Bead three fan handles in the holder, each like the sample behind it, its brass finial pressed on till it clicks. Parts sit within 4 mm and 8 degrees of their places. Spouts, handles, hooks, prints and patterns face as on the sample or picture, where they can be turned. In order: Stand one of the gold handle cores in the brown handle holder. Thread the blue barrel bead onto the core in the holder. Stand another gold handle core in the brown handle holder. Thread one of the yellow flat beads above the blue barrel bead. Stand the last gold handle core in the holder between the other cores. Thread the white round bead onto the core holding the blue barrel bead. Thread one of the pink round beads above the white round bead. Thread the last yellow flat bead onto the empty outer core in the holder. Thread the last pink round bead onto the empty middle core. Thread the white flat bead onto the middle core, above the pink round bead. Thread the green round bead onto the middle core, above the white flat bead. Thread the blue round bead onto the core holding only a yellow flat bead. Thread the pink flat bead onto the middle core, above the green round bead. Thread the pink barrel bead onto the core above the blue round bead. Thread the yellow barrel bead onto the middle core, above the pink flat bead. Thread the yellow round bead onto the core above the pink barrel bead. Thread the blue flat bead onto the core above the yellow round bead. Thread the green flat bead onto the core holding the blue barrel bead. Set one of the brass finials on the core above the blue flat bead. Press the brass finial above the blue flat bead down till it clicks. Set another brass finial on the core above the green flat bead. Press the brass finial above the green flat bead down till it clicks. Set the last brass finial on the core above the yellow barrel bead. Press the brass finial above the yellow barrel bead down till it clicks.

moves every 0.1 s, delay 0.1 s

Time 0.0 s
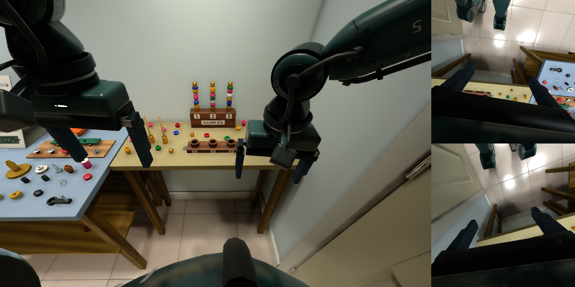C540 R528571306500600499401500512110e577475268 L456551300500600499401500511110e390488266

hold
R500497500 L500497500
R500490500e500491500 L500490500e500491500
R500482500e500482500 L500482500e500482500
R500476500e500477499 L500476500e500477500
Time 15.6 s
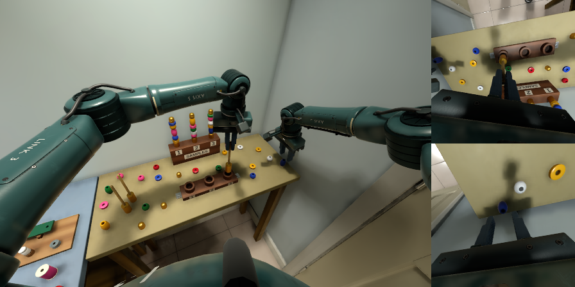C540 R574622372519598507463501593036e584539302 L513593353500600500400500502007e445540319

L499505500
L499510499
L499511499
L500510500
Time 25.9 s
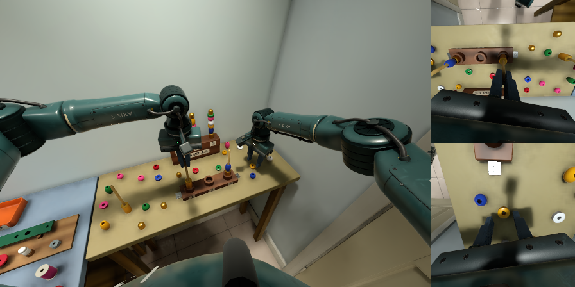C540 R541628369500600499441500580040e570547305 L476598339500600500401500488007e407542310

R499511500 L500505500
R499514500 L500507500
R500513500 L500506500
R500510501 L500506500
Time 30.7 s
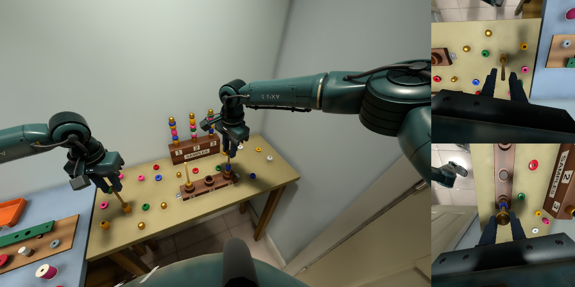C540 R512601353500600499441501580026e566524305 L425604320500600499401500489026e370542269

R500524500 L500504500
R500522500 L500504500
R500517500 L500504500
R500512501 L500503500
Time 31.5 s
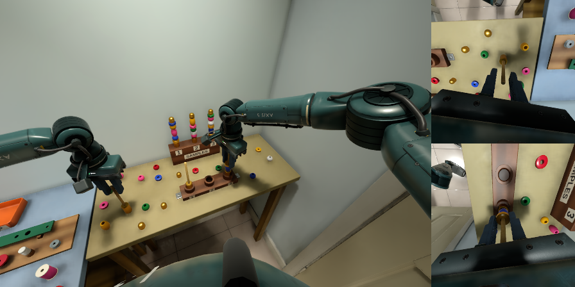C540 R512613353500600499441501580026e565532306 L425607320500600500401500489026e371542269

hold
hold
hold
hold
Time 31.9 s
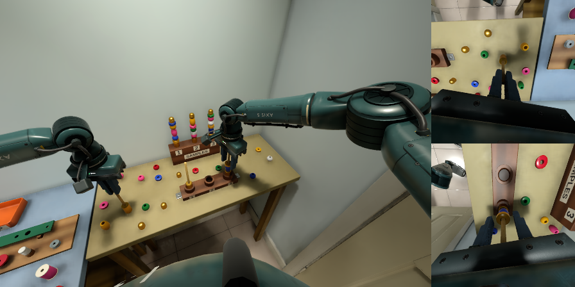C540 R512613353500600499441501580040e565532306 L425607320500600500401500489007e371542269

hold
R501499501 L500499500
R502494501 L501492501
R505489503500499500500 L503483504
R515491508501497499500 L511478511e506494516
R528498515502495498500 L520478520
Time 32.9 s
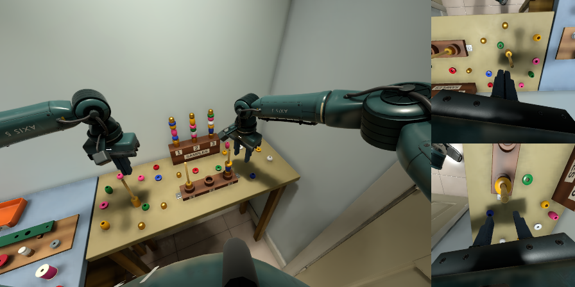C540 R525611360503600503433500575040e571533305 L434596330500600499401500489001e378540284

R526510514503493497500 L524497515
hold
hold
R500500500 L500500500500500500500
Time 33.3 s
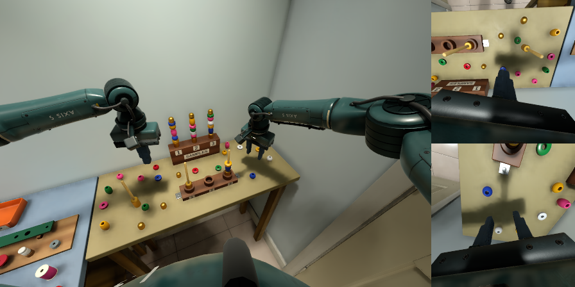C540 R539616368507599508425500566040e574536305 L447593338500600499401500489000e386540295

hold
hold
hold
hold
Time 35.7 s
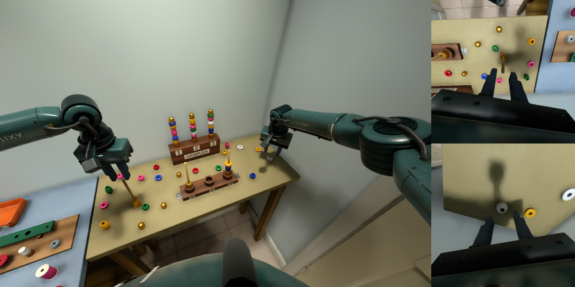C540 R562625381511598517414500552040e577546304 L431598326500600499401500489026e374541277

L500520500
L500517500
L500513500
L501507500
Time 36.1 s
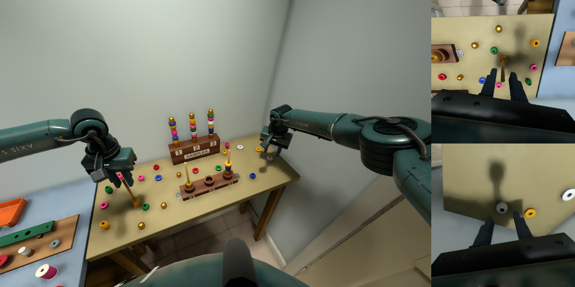C540 R562625381511598517414500552040e577546304 L431606326500600499401500488026e374543277

L500502500
hold
L500500500500500500474
hold
hold
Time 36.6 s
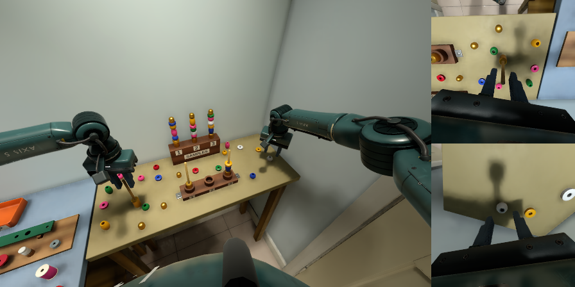C540 R562625381511598517414500552040e577546304 L431607326500600499401500488022e374544277

hold
hold
hold
L500499500
L501492501
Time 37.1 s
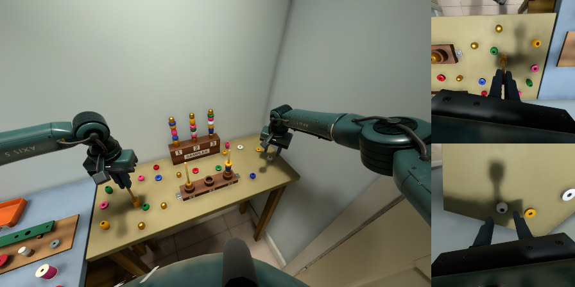C540 R562625381511598517414500552040e577546304 L431607326500600499401500488007e374544277

L504485505
L514481514
L524482524
L534484530e525496538
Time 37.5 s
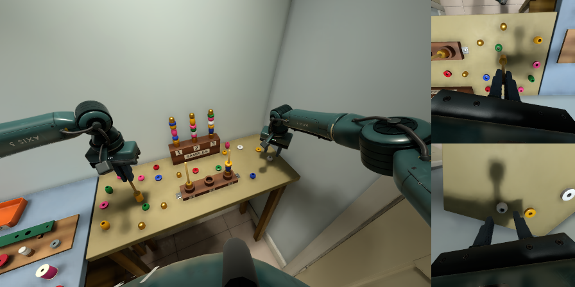C540 R562625381511598517414500552040e577546304 L435601330500600499401500488007e376543281

L540487532e531495541
L544489529
L547491525
L550491520
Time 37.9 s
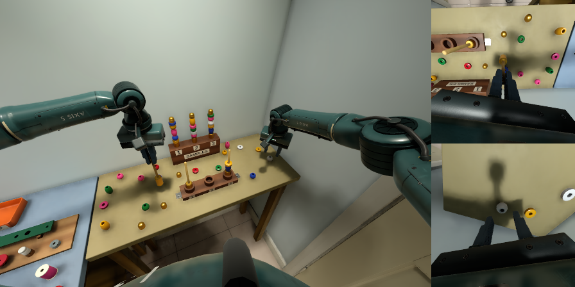C540 R562625381511598517414500552040e577545304 L452595342500600499401499488007e389541297

L552492515
L553493510
L554494505
L552495500
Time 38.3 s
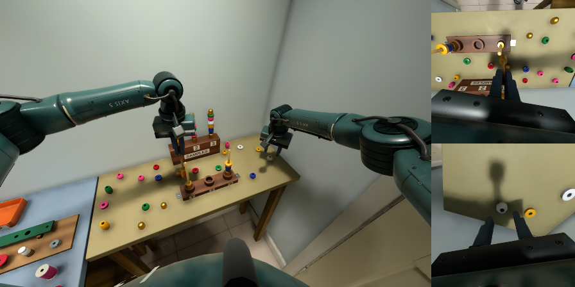C540 R562625381511598517414500552040e577545304 L474592348499600499401499488007e407541310

L549497496
L538502495
L524506496
L511505498
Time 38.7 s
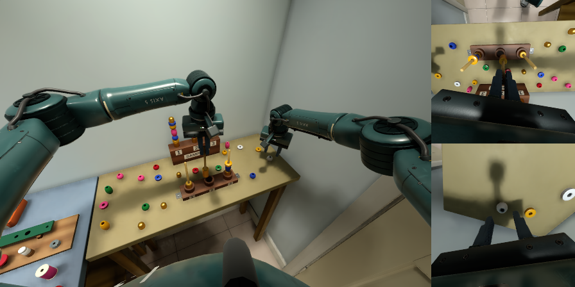C540 R562625381511598517414500552040e577545304 L492592346499600499401499488007e422540317

hold
hold
hold
L500505499
L500510499
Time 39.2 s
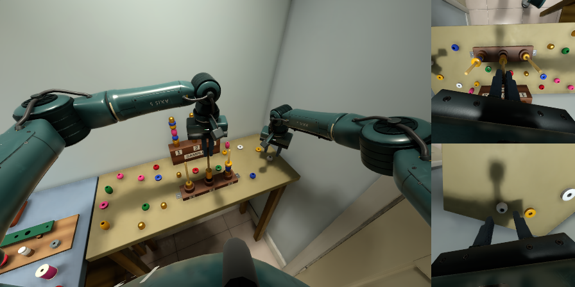C540 R562625381511598517414500552040e577545304 L494593346500600499401500488007e425541317

L500512499
L500510500
hold
hold
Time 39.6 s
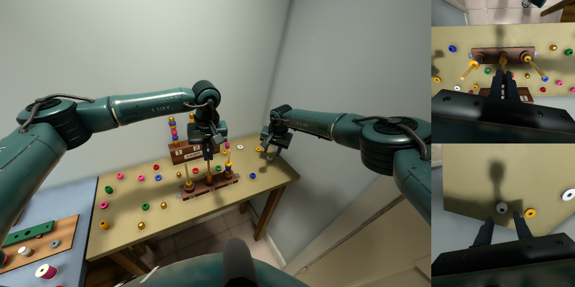C540 R562625381511598517414500552040e577545304 L494597346500600499401500488007e425543317

L500500500
hold
R500501500500500500497
R500507499 L500502500
R500515498 L500505500
R500518498 L500507500
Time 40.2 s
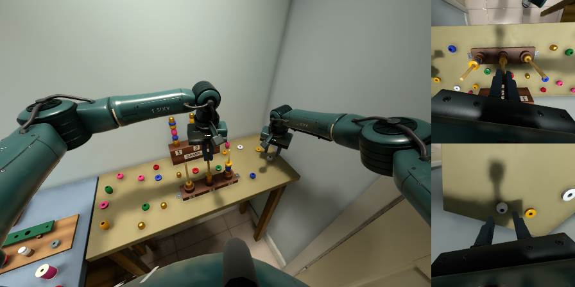C540 R562626381511598517414500552037e577546304 L494598346500600499401500488007e425544317

R500517500 L500507500
R499514500 L500506500
R499511500 L500506500
L500504500
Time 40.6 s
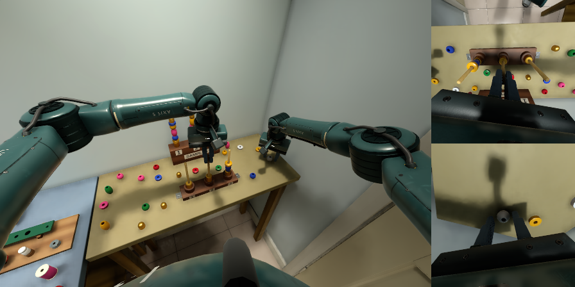C540 R562633380511598517414500552037e574551304 L494601345500600499401500488007e425545317

hold
hold
R500500500500500500484 L500500500500501500519
hold
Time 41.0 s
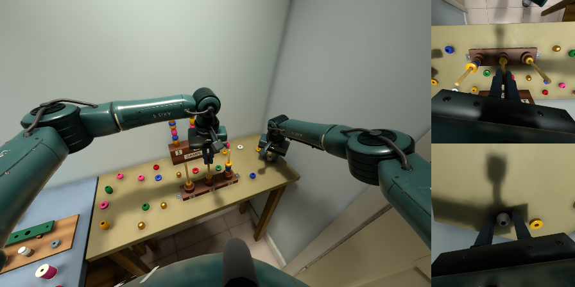C540 R562635380511598517414500552037e574552304 L494602346500600499401500488007e425545317

hold
R500500500
R500500500500500500494
hold
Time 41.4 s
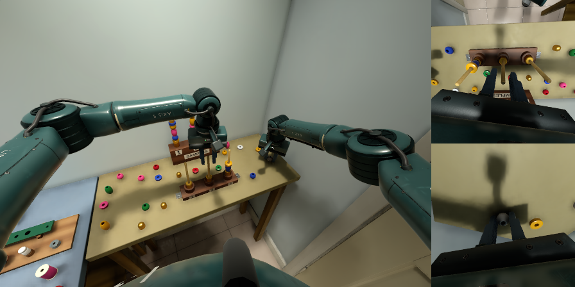C540 R562635380511598517414500552025e574552304 L494602346500600499401500489026e425545317

R500499500 L500494500
R500496500 L500485500
R500491500 L497475500
R499487499 L491468501500499500500
R496484498 L482471502501499500512
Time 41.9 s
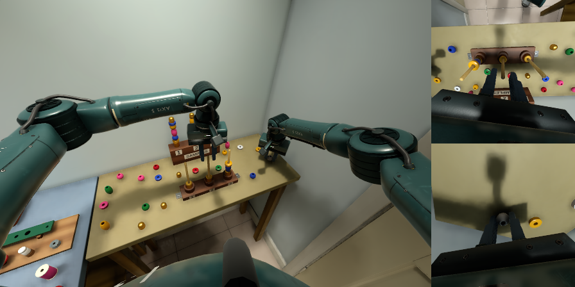C540 R562633380511598517414500552025e575551304 L494596346500600500401500489026e424543317

R492481496 L471484503501498500500
R488478493 L461500504502497500500e467496489
R484477491 L454513505502497500500
R481478490 L450521505503496501500
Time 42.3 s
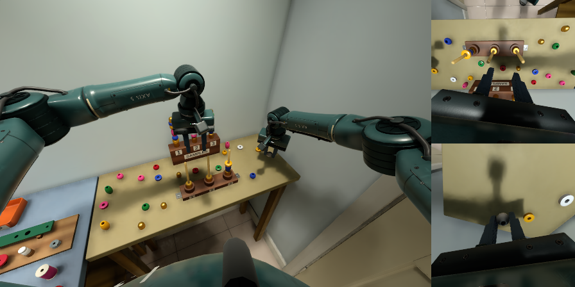C540 R559627379511598517414500552025e578544303 L485588347500600501401500487038e415539314

R479479489 L448525505503495501500
R477479487 L449525506504495501500
R475479487e497480500 L449524506504495501500
R474479486e495479500 L449524505504495501500
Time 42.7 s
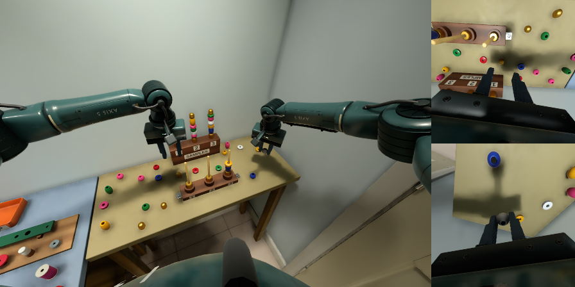C540 R551617374511598517414500552025e580536303 L464597349499600505402500481038e399543305

R472478485 L448524506504495501500
R470478483 L448523506504495501500
R468477483 L449523506504495502500
R466476482 L449524505504495502500
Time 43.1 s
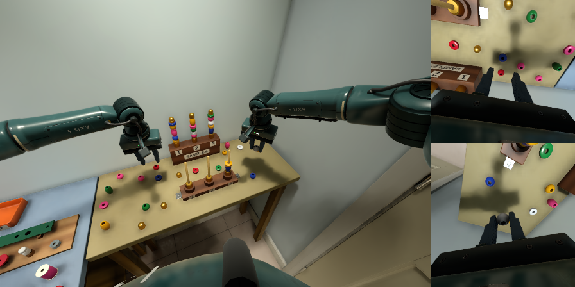C540 R538607367511598517414500552025e577528303 L440609352497599512404501473038e386546294

R464474481 L449524505504495501500
R462473479 L449523505503496501500
R462473479 L449523506503496501500
R467477482 L456520505502497501500
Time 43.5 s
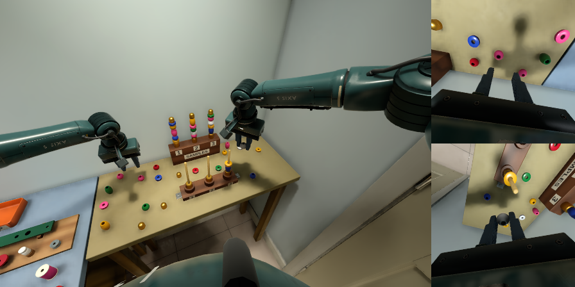C540 R523596359511598517414501552025e572520303 L418619354495598516406500466038e379548285

R475483487 L467515503501498501500
R485490492 L481509502501499501500
L492503501
hold
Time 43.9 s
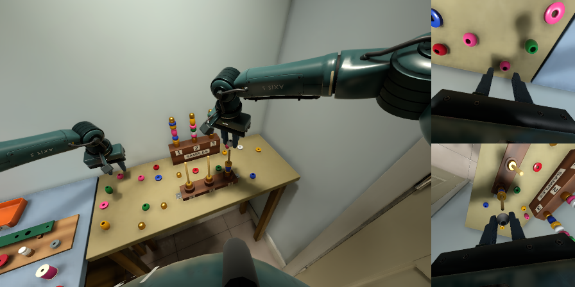C540 R512589353511598517414501552025e566516303 L404626356493598518407500463038e377549281

R500500500
R500500500 L500500500
R501500500 L501500501
R503500499 L503500501500501500500 B501500503
R505500498500501500500 L506500502 B502500506
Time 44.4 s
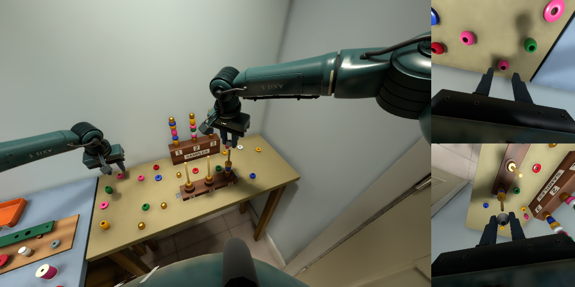C540 R512589353511598517414501552025e566516303 L403626356493598519407500463038e377549281

R507500497500502500500 L507500503500502500500 B503499509
R509500495500502500500 L509500505500502500500 B504499511
R511500494500503500500 L512500505500503500500 B504499513
R513500493500503500500 L514500505500503500500 B505499516
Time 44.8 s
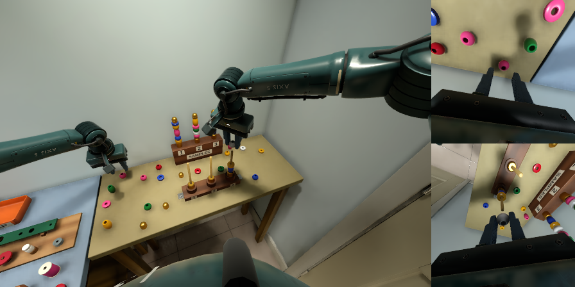C540 R515589352511598517415500553025e569515302 L406626357493598519406500466038e378549283

R514500492500503499500 L515500505500504500500e506497510 B506499518
R516500491500504500500e513492494 L517500506500504500500e507498510 B507499520
R517500490500505500500 L519500507500504500500 B507499521
R518500489500505500500 L519500506500504500500 B508498523
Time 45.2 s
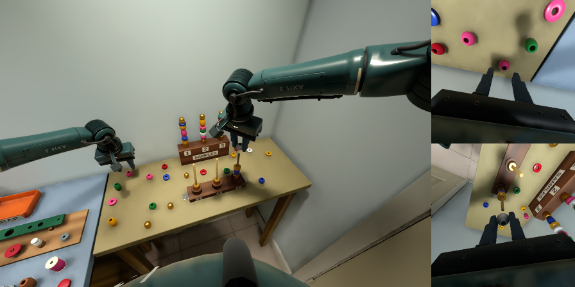C540 R521588348512598516418501558025e574513300 L413625360494598519404500471038e380549287

R518500488500505500500 L520500506500505500500 B508498523
R518500488500505500500 L521500506500505500500 B508499523
R517500487499505500500 L521500506500505500500 B507499523
R516500487499504500500 L520500505500505500500 B507499524
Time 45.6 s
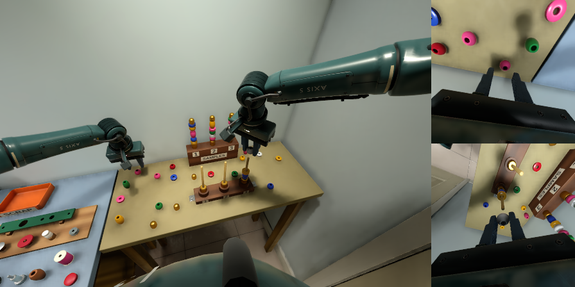C540 R528588343513598516423500564025e581510297 L421626362495598519403500477038e384550291

R517500488500504500500 L520500504500505500500 B508498523
R516500489500504500500 L519500504500504499500 B508498522
R514500489500504500500 L518500504500504499500 B507499520
R512500489500504500500 L516500503500504500500 B506499518
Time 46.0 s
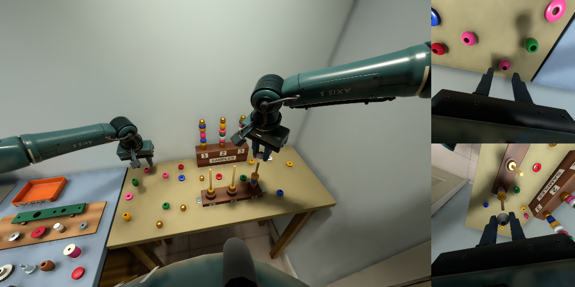C540 R535588338514598514427500568025e588509293 L430626364497598520401500484038e388551295

R510500490500503499500 L514500502500503500500 B505499516
R510500492500503500500 L513500502500502500500 B504499514
R508500493500503500500 L510500501500502500500 B504499511
R506500495 L507500501500502500500 B503500508
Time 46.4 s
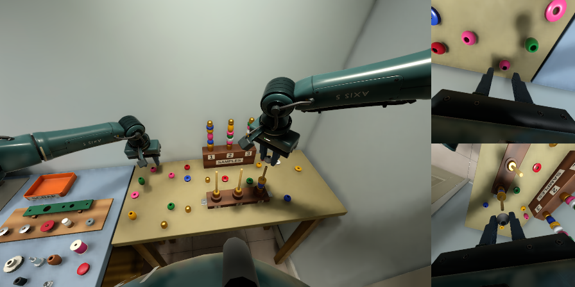C540 R540588334515598514430501572025e592508291 L436626365498598520401500488038e391552298

R504500497 L505500501 B502500506
hold
hold
hold
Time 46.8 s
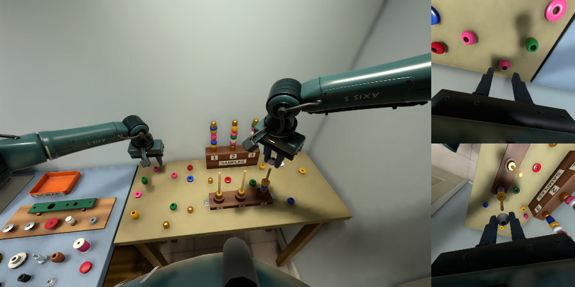C540 R542588332515598514431501573025e594508290 L438626365498598520400500490038e392552299

hold
R500506500
R500511500
R501512500
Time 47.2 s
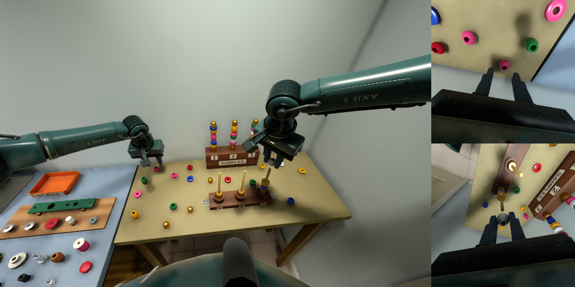C540 R542589333515598514431501573025e594508290 L438626365498598520400500490038e392552299

R500510500
R500509500
R500508500
R500505500
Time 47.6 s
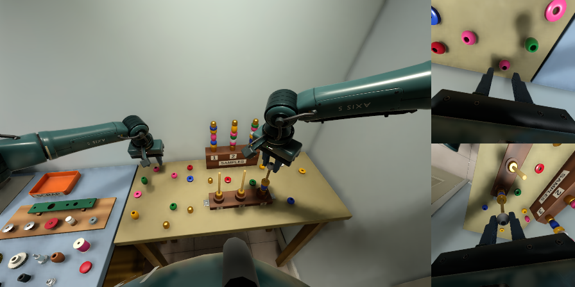C540 R542594332515598514431501573025e594510291 L438626365498598520400500490038e392552299

R500502500
hold
hold
R500508500 L499508499
R500516500 L499515499
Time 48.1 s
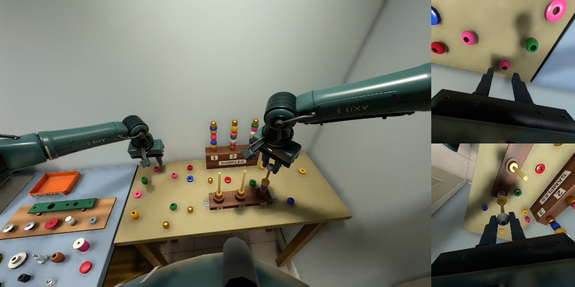C540 R542595332515598514431501573025e594511291 L438626365498598520400500490038e392552299

R500524500 L499518499
R500528500 L500517500
R500527500 L500514500
R500520500 L500510500
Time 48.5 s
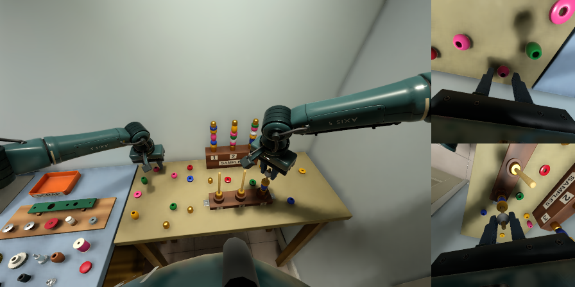C540 R542604332516598513431501573025e593516294 L438632365498598520400500490038e393555299

R500511500 L499506500
hold
hold
R500500500499500500514 L500499500500500500483
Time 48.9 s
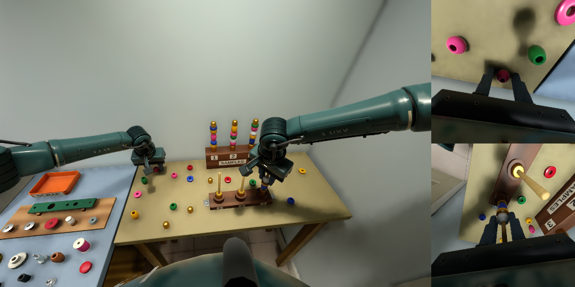C540 R542610332516598514431501573025e592519295 L438635365498598520400500490038e394556299

hold
hold
hold
R500499500 L501499500500500500494
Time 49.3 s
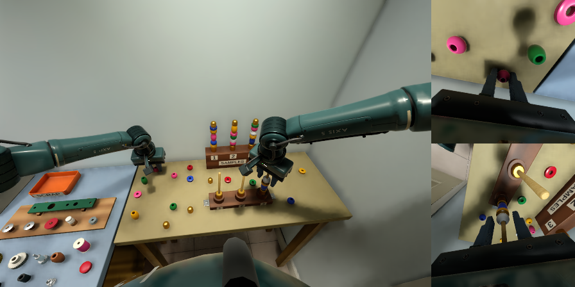C540 R542610332515598513431501573039e592519295 L438635365498598520400500490025e394556299

R501492500 L502492499
R503486502e503489495 L506484498500501500500
R511486506500500501500 L517477495501503500500
R520492512499501502500 L531474491500504500500
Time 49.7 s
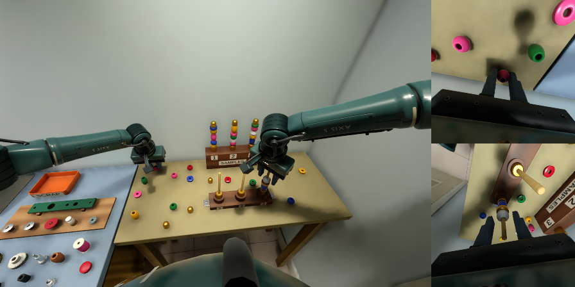C540 R542608332515598513431501573039e593517294 L438633365498598520400500490024e393555299

R531502518498501502500 L541474488500506500500
R538511523497500503500 L546476486500508500500
R540518524496500504500 L548478485500510500500
R540521524496500504500 L548479486499510500500
